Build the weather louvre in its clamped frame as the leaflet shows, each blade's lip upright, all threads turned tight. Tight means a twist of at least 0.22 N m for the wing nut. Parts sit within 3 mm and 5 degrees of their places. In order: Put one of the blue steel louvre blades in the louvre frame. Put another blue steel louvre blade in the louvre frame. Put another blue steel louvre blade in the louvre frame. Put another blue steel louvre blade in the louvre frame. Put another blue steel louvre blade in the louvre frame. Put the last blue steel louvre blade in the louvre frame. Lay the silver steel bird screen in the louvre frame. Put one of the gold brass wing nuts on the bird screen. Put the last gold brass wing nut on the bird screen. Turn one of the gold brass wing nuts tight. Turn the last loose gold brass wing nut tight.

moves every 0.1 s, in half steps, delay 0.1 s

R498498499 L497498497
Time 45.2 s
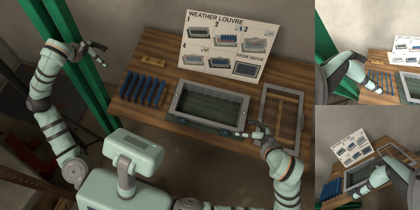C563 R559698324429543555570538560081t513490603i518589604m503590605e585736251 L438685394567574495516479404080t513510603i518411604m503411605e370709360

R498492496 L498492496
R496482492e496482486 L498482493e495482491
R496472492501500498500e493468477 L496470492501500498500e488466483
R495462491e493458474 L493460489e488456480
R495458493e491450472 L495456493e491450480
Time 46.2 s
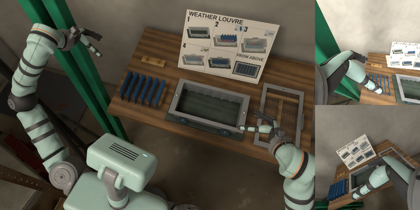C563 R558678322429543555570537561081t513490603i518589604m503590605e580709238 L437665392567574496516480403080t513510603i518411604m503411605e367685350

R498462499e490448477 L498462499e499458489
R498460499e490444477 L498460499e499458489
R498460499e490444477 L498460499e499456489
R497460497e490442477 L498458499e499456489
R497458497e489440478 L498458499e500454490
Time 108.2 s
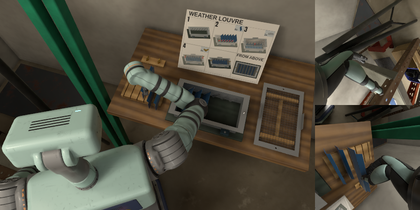C563 R477738400555572542417549525000t513535603i517543605m504543604e529730353 L367808344441549436550460423080t513510603i518411604m503410605e357751303

R596494464503496518500e571532408
R599496464503496518500e562532398
R597498465505496517500e548534392
R599498467505496517500e535532392
R597498465505496517500e522530397
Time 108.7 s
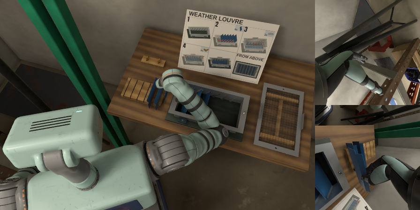C563 R504737391539579548408532522000t513535603i517543605m504543604e545739325 L367808344441549436550460423080t513510603i518411604m503410605e357750303

R597498465505496517500e510526405
R599498467505496517500e504518416
R599500467503496518500e503512426
R597500465503496518500e505506437
R599498464505496517500e507500447
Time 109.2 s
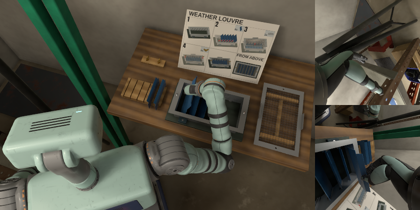C563 R530737382522582553403514519000t513535603i517543605m504543604e546743302 L367808344441549436550460423080t513510603i518411604m503410605e357750303

R599498464505496517500e510492456
R597500465503498518500e513486464
R593504467503498515500e514484473
R586508469504496514500e515484479
R570514474501498511500e511488486
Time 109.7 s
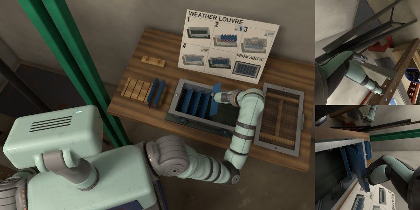C563 R556738373506582558401497514000t513535603i517543605m504543604e550740293 L367808344441549436550460423080t513510603i518411604m503410605e357750303

R552518480501500506500
R534516486500500503500
R520510491
R509502495500500500500
hold
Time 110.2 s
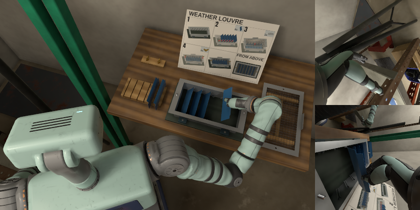C563 R565742370502582558401493514000t513535603i517543605m504543604e551739292 L367808344441549436550460423080t513510603i518411604m503410605e357751303

hold
R496502499500494500500
R496506499500486503500
R497508500500484503500
R496508502499484502500
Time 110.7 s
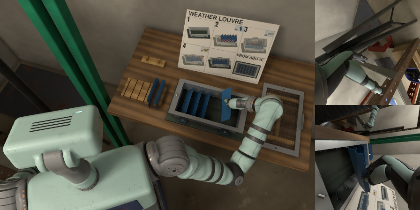C563 R565744371496581558401491506000t513535603i517543605m504543604e552737293 L367808344441549436550460423080t513510603i518411604m503410605e357751303

R493508502499490502500
R490508500
R489510501
R489508501
hold
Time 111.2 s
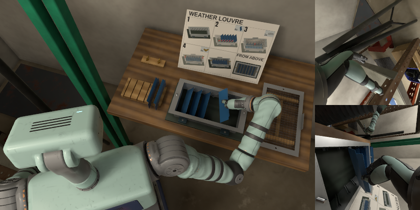C563 R562748372493582557400491501000t513535603i517543605m504543604e551738294 L367808344441549436550460423080t513510603i518411604m503410605e357751303

hold
hold
R497498495500510500500
R493498492500520500500
R492498491500524500500e469528490
R491500492500524500500
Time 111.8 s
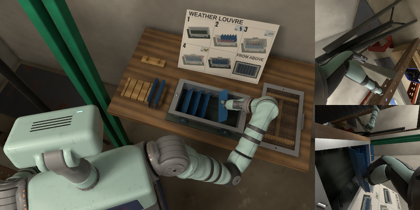C563 R562748371500582557401491514000t513535603i517543605m504543604e547742292 L367808344441549436550460423080t513510603i518411604m503410605e357750303

R491500495500520500500
R494500495501514498500
R493504497
R493506499500502500500
R489508501
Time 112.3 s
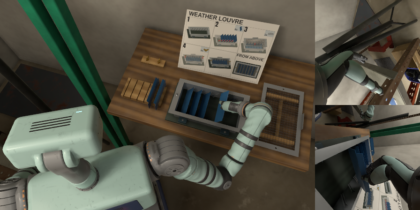C563 R560750370507582557403491525000t513535603i517543605m504543604e542747291 L367808344441549436550460423080t513510603i518411604m503410605e357750303

R486512502
R485516503
R482522503
R479524504
R479524504
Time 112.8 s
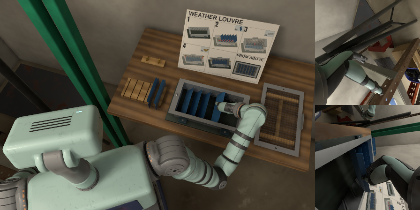C563 R556756372507582557404491525000t513535603i517543605m504543604e536751292 L367808344441549436550460423080t513510603i518411604m503410605e357750303

R482522503e474518510
R485518503
R489512501
R493508499
R494502498
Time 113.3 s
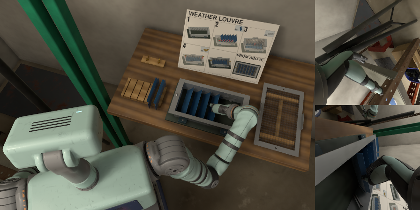C563 R552762373507582557404491525000t513535603i517543605m504543604e531754293 L367808344441549436550460423080t513510603i518411604m503410605e357751303

R497498497
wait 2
Rt504521490i499485493m500493496
Rt501507497i500495498m500498499
Rt500499500i500501500m500501500
Rt500499500i500501500
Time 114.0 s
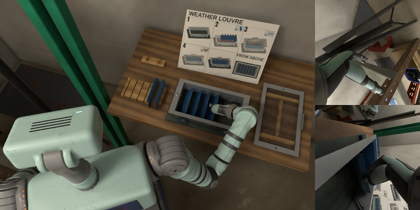C563 R552762373507582557404491525000t513533604i518543605m504544604e531754293 L367808344441549436550460423080t513510603i518411604m503410605e357751303

Rt500499500i500502500m500502500
Rt501499500i500502500m500503500
Rt501495500i500507500m500506500
Rt500487500i500513500m500512501
Rt500487500i500513500m500512501
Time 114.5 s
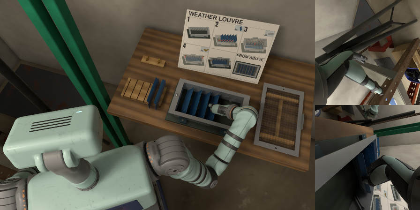C563 R552762373507582557404491525007t513529604i517548605m504549604e531754293 L367808344441549436550460423080t513510603i518411604m503410605e357751303

Rt499491500
Rm499505500
hold
hold
hold
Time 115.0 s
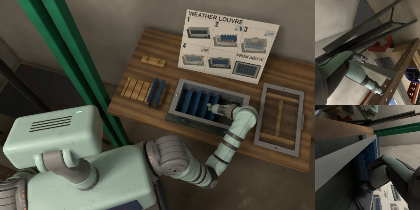C563 R552762373507582557404491525030t512518604i518560605m503560605e531754293 L367808344441549436550460423080t513510603i518411604m503410605e357751303

hold
R500488497
R497478497
R490462500
R479446504
R461440510500500497500e517490508
